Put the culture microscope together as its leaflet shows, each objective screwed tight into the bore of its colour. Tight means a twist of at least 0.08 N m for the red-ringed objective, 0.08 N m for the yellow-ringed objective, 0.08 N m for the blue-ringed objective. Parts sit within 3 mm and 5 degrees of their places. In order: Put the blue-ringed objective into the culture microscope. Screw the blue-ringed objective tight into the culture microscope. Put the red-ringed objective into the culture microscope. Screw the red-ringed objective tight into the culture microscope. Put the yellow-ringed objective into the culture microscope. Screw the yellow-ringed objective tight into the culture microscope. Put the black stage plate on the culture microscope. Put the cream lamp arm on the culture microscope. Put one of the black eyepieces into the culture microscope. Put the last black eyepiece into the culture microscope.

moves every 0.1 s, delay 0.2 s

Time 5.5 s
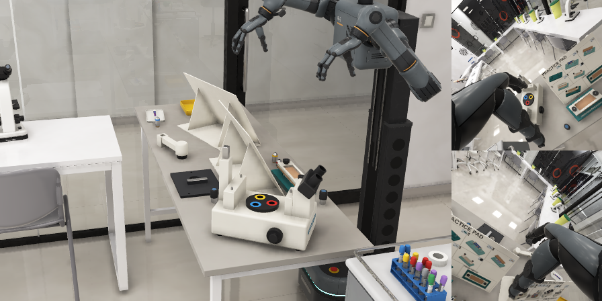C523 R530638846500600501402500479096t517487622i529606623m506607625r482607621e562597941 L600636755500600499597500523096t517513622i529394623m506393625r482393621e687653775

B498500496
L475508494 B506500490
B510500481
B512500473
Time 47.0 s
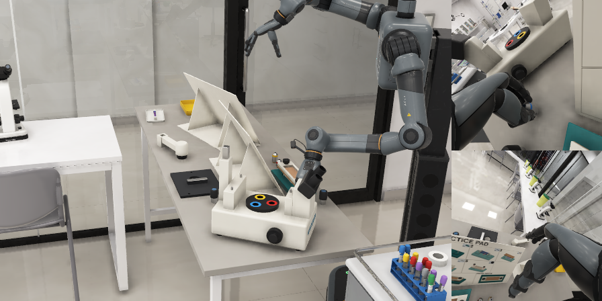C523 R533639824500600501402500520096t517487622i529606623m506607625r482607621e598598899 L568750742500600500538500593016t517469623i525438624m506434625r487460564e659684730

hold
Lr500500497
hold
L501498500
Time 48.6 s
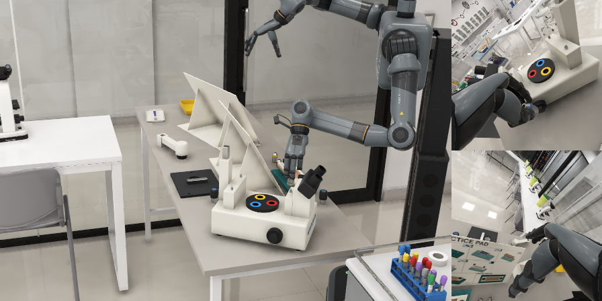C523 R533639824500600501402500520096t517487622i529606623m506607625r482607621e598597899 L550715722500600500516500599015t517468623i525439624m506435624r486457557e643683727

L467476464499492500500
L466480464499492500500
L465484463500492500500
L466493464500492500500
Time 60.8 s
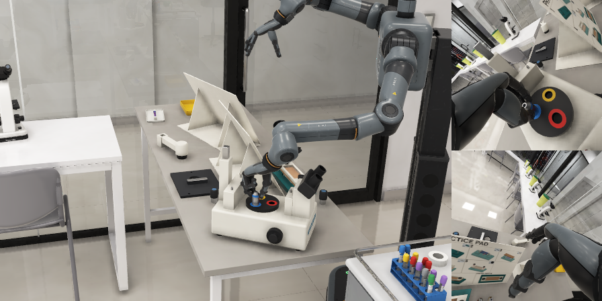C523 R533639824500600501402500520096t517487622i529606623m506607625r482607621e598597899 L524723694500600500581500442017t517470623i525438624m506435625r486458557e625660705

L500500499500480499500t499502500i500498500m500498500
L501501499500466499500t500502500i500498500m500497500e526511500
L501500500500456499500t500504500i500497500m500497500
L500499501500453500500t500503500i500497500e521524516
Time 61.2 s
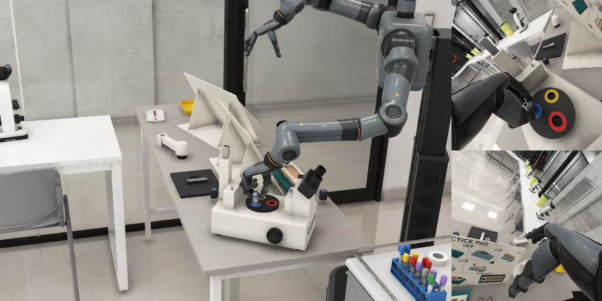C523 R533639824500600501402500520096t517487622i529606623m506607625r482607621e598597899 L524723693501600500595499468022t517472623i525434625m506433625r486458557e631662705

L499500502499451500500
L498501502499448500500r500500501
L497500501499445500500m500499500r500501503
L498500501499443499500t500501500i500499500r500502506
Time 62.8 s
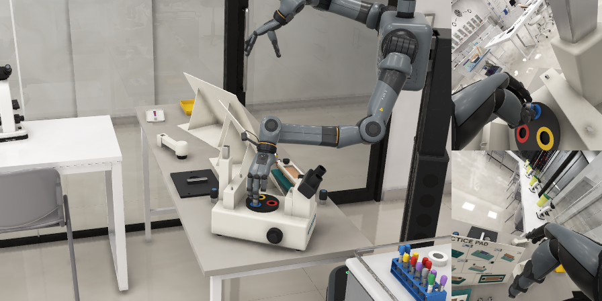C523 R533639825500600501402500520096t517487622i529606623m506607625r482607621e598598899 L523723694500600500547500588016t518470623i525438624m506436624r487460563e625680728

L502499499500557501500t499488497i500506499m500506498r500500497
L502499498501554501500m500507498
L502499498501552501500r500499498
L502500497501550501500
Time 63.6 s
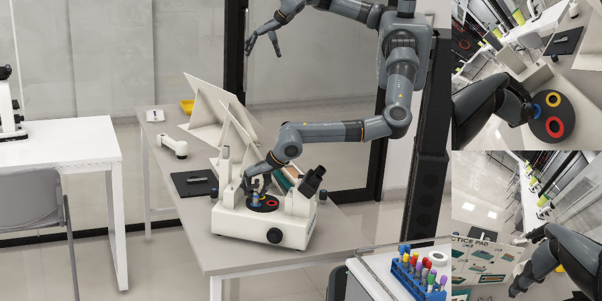C523 R533639825500600501402500520096t517487622i529606623m506607625r482607621e598598899 L524723694500600499590499457015t518469623i525438625m506436625r487459558e629660704

L500499499501500500500t500502500i500498500m500498500
L500500499500482499500t499502500i500498500m500498500
L500501499500465499500t499503500i500498500m500498500e525518506
L501500500500455500500t499504500i500495500m500496500r500501503e527528515
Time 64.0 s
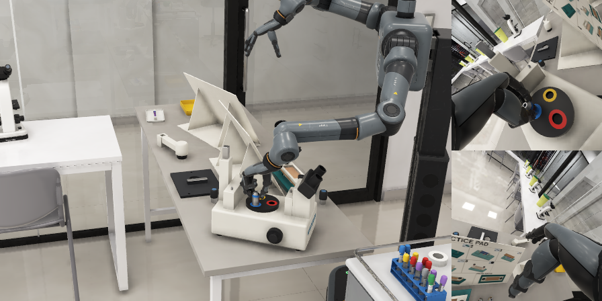C523 R533639824500600501402500520096t517487622i529606623m506607625r482607621e598598899 L524723694500600500589500454020t518471623i525435625m506434625r487459558e628660704

L500499501500451500500i501495499r500501505
L498499501499450500500t499503500i500495499r500501506
L498500501499448500500i500498500r500500505
L498500501499445500500i500500501r500500504
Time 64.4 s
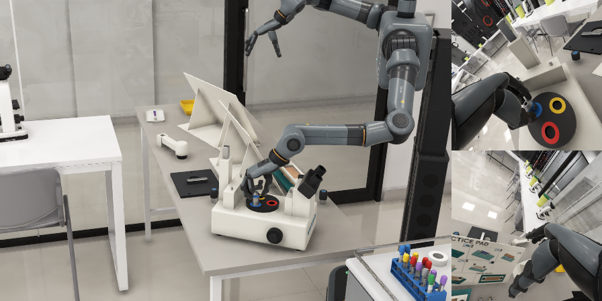C523 R534639824500600501402500520096t517487622i529606623m506607625r482607621e598597899 L524723694500600500595500531029t517475623i526429624m506430625r487460563e636671712

L498500501500443499500t500501500i500501500
L498500501500444499500t500498500i500502500m500503500
L498500501499445499500t500495500i499506500m500506500
L499501501499448498500i500505500
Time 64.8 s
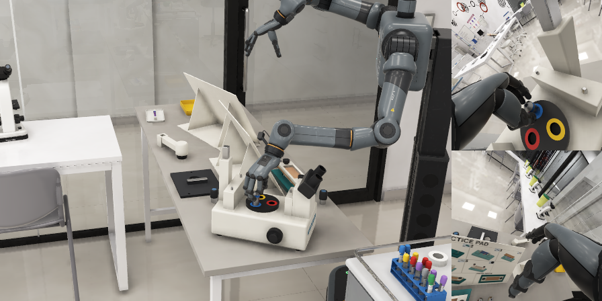C523 R533639824500600501402500520096t517487622i529606623m506607625r482607621e598597899 L524722694499600501550499587029t517476623i526430625m506430625r487460566e626681728

L499500501499460498500t500496500i499505500m500506500
L499500501499475499500t501500500i500501500m500501500
L500500501500494499500t501496499i500502499m500502499
L501500501500511499500t501491497i500504498m500504497r500500497
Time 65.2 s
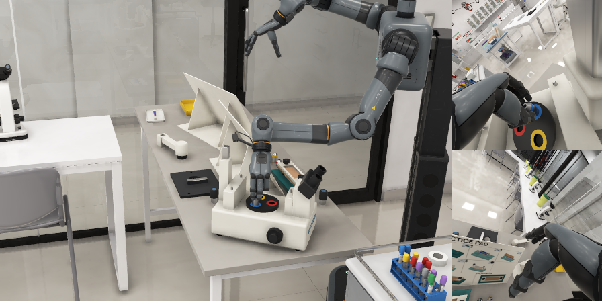C523 R533639825500600501402500520096t517487622i529606623m506607625r482607621e598597899 L523723694499600500493500600020t517472624i525435625m506436625r487460566e611679738

L502500500500530500500t500494498i500503499m500504498e529507483
L502499500500544500500t500496499i500501500m500503499r500500497
L502499500500552501500t500495499i500501500m500503499r500500497
L502499499500556501500t499493499i500502500m500504499r500500497e542495465
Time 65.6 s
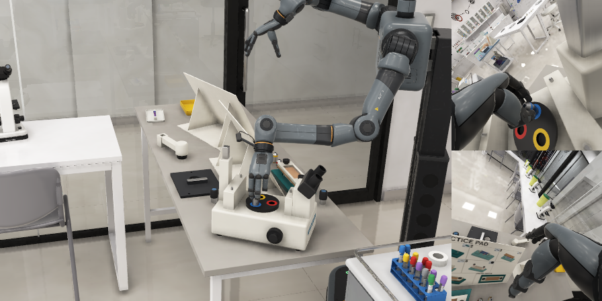C523 R533639824500600501402500520096t517487622i529606623m506607625r482607621e598597899 L523723694500600500531500595017t518471623i525437624m506436624r487460563e620681733

L502499499500557501500t499492498i500503499m500504498
L502499499500557501500t499490497i500504499m500505498r500500497
L502500498501555501500t500490497i500505499
L502500498501553501500r500499497
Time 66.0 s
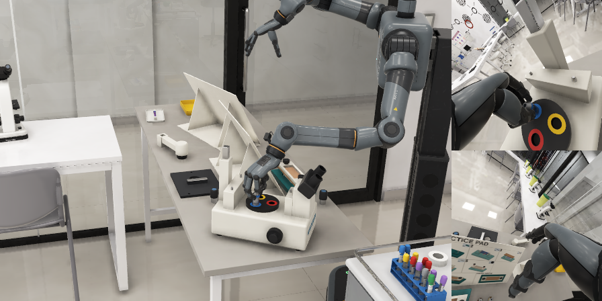C523 R533639824500600501402500520096t517487622i529606623m506607625r482607621e598597899 L524723694500600499591500541016t518470623i525437624m506437624r487460560e635676717

L502500498501552501500t500489497i500507498m500507498
L501500498500550500500
L500499499501540501500t499490497r500499499
L500499499501527501500
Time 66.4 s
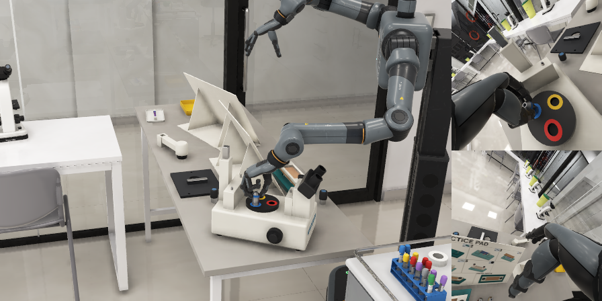C523 R533639824500600501402500520096t517487622i529606623m506607625r482607621e598597899 L524723694500600499591499460015t518469623i525437624m506437624r487459557e631662705

L500498499501515501500
hold
hold
Lr500499500
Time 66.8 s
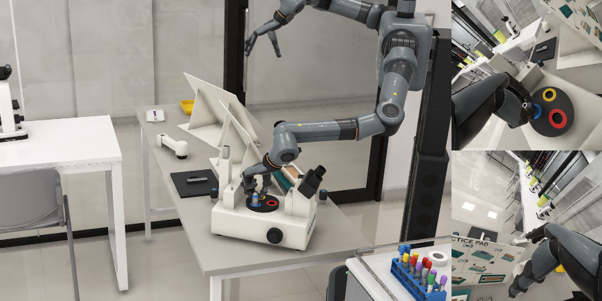C523 R533639824500600501402500520096t517487622i529606623m506607625r482607621e598597899 L524723694499600500582501443015t518469623i525437624m506437625r487458557e625660705

L500499499500502500500t500495499i500503499m500503499
Lt500501500i500499500m500500499r500501500
L500499499500495500500m500499500r500501500
L500499499500484499500t500502500i500499500m500498500
L501500500500470499500t500502500i500498500m500498500e524509499
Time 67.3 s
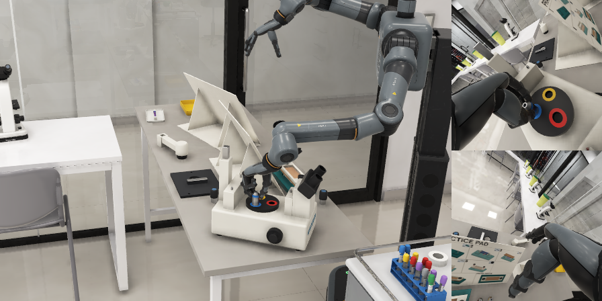C523 R533639824500600501402500520096t517487622i529606623m506607625r482607621e598597899 L524723694500600500583500445018t518471623i525436624m506436624r487458557e625660705

L501501501500459499500t500503500i500497500m500496500
L501500501500453500500i500497500e523522512
L499500501500451500500
L498500502499449500500
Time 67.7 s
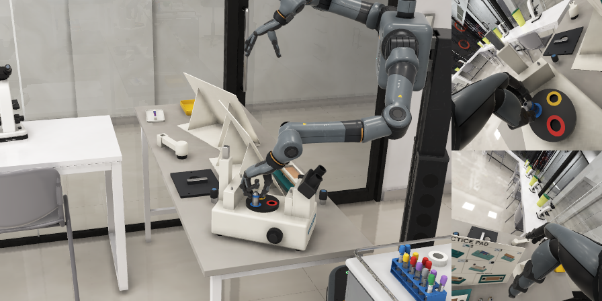C523 R533639824500600501402500520096t517487622i529606623m506607625r482607621e598597899 L524723693501600500599499487024t518473623i525433624m506433625r487458557e635666707

L498500502499446500500m500499500r500500501
L498501501499444500500t499501500m500498500r500501505
L498501501499444499500t499502501i500499500r500502506
L498501502500445498500t499497501i500504500m500505500r500501509
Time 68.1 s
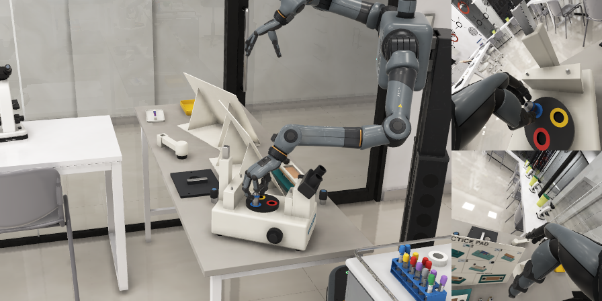C523 R533639824500600501402500520096t517487622i529606623m506607625r482607621e598597899 L524723693499600501573500569026t518474623i526431624m506431625r487459558e632678721

L499501501500446498500m500505500r500500506
L499501501499454498500t500495500m500505500
L499500502499468499500t500499500i500504500m500505500
Lt501497499i500501500m500501499
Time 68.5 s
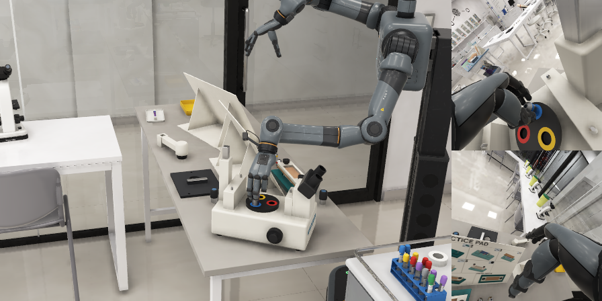C523 R533639824500600501402500520096t517487622i529606623m506607625r482607621e598597899 L523723694499600501512499599022t516473624i525434624m506434625r487460566e614679735

L501500500500505499500t501493498i500502499m500503498r500500499
L502500500500523499500t501488497i500503499m500505498r500500497e522505485
L502499500500539500500t500493498i500501499m500503499
L502499500500549501500t500492498i500501500m500504499r500500497
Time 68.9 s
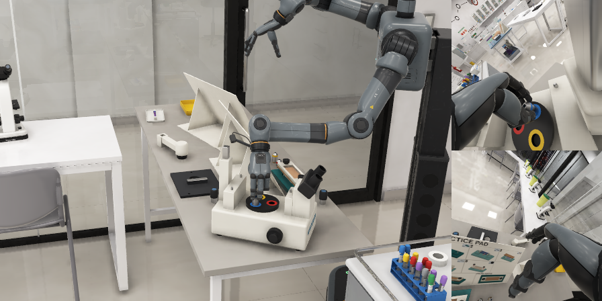C523 R533639824500600501402500520096t517487622i529606623m506607625r482607621e598597899 L523723694500600500501500600017t517470623i525437624m506436624r487460566e615679735

L502499499500555501500t500491497i500502499r500500497
L502499499500557501500t500490497i500503499m500505498r500500497e538487463
L502499498500557501500t499489497i500504499m500506498r500500497
L502499498500555501500t499488497r500500497
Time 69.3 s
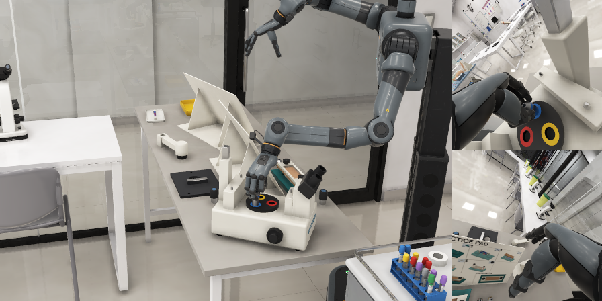C523 R533639825500600501402500520096t517487622i529606623m506607625r482607621e598597899 L523723694500600500568500573016t518469623i525437624m506436624r487460562e632678721

L502499498500553501500
L502500498501550501500t499489497r500499497
L501500497501548500500
L500499498501546501500t499492498m500505498
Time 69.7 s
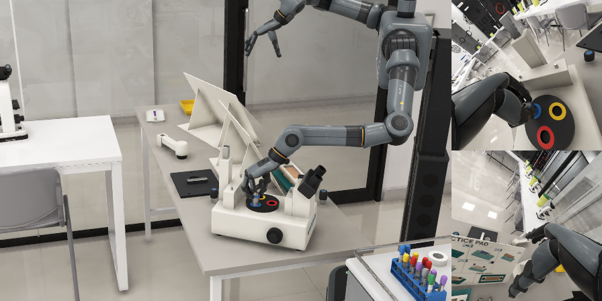C523 R533639824500600501402500520096t517487622i529606623m506607625r482607621e598597899 L524723694500600499600500493015t518468623i525437624m506436624r487459559e635665706

L500499498501536501500t500497499i500501499m500502499r500501501
L499499499501523501500t500501500i500499500m500499500
L499499499500505500500t500501500m500499500
L500499499500487500500t500502500i500498500m500498500r500500501
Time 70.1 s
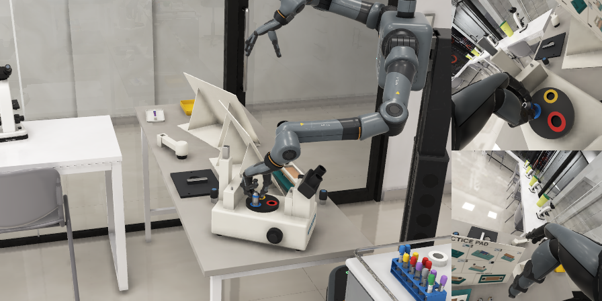C523 R533639824500600501402500520096t517487622i529606623m506607625r482607621e598597899 L524723694500600500583500444017t518469623i525436624m506435624r487459558e625659704

L501500500500471499500t500502500i500497500m500497500e523516505
L501500500500459499500t500504500i500496500m500496500e526526512
L500500500500453500500t500503500
L499499501500451501500
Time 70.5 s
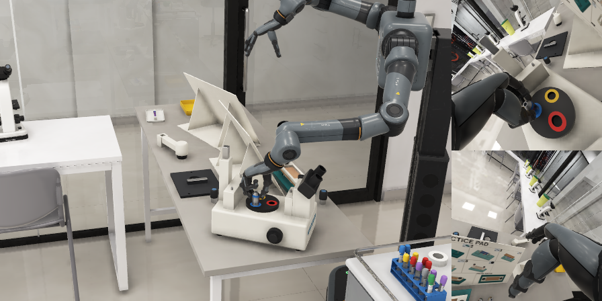C523 R533639824500600501402500520096t517487622i529606623m506607625r482607621e598597899 L524723694501600500598499479023t518472623i525432624m506432624r487459559e633664706

L498500501500449500500m500499500r500500501
L498500501500446500500t499502500r500500504
L498500501499443499500r500500506
L498501501499443499500
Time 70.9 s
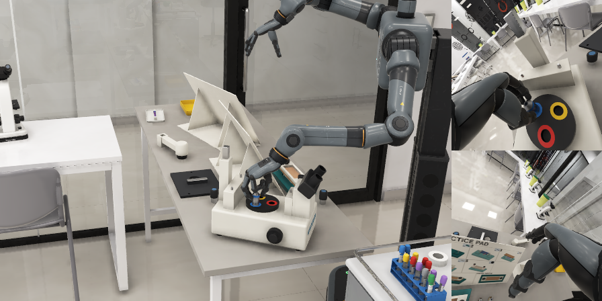C523 R533639824500600501402500520096t517487622i529606623m506607625r482607621e598597899 L524723694500600501591500542027t518474623i526431624m506430625r487459559e635676718

L498500502499444499500t499496500i500503500m500505500r500500504
L499500501499446498500
L499500501499455498500m500505500
L499500501499469498500t500501500i500503500m500505500
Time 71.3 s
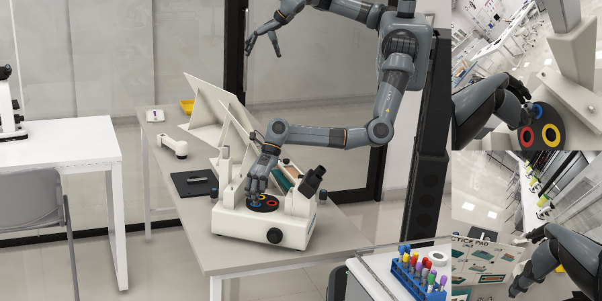C523 R533639824500600501402500520096t517487622i529606623m506607625r482607621e598597899 L523723694499600501520500598023t517473623i525433624m506433625r487460566e618680734

Li500503501
L501501501500504499500m500501500
L502501501500522500500i500504500m500500499
L502500501500539501500t501495499i500501499m500503498
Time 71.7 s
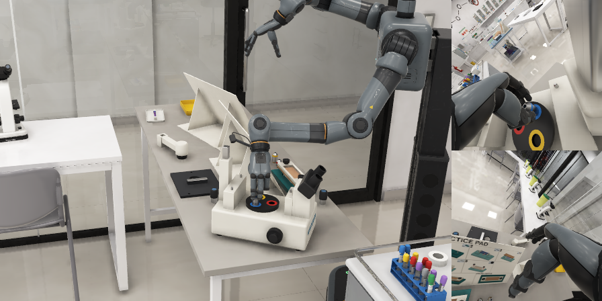C523 R533639824500600501402500520096t517487622i529606623m506607625r482607621e598598899 L523723694500600499494500600021t517474623i525435625m506436625r487460566e611679738

L502499500500550501500t501489498i500503499m500506498r500500497e544504470
L501499500500555500500t501486497i500504498m500508498
L501499500500556500500i500505498r500500497
L502499500501557501500t500488497i499507498m500507498r500500497
